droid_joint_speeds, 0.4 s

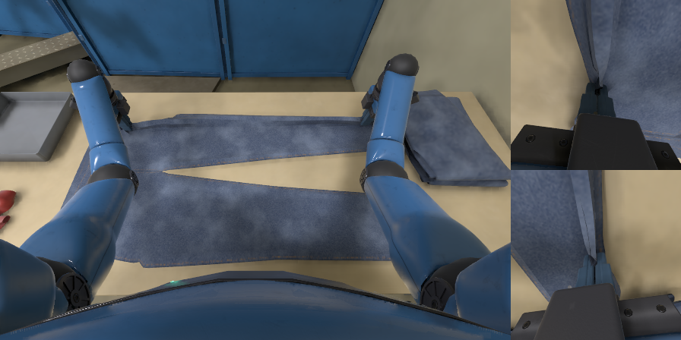R joints 17 43 67 1 -106 -106, 660 -388 831, 8 0 -100, 100 0 8, 6. L joints 23 43 67 2 -106 -113, 639 446 829, 8 0 -100, -100 0 -8, 5. Torso joints 552. Base. Head 0 60. Camera 98 0 1461, 50 0 -87, 0 -100 0

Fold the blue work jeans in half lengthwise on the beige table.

[0.09, -0.33, 0.79, 0.12, -0.17, -0.03, 0.92, 0.10, -0.31, 0.71, 0.14, -0.14, -0.02, 0.95, 0.000, 0.000, 0.000, 0.000, 0.00, 0.00]
